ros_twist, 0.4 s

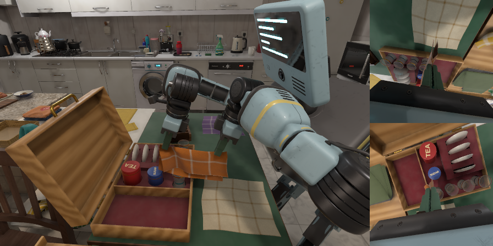R 529 -191 1008, 25 -18 -95, -60 -80 0, 2. L 398 -81 1007, 24 -19 -95, 61 79 0, 2. Base. Camera 737 342 1386, -41 -79 -46, -88 47 -1

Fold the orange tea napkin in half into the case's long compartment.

right_twist: {linear: {x: 0.096, y: -0.010, z: -0.008}, angular: {x: 0.00, y: 0.00, z: 0.06}}
right_gripper: {position: 0.000}
left_twist: {linear: {x: 0.091, y: -0.022, z: -0.009}, angular: {x: 0.00, y: 0.00, z: 0.06}}
left_gripper: {position: 0.000}
cmd_vel: {linear: {x: 0.000, y: 0.000}, angular: {z: 0.000}}
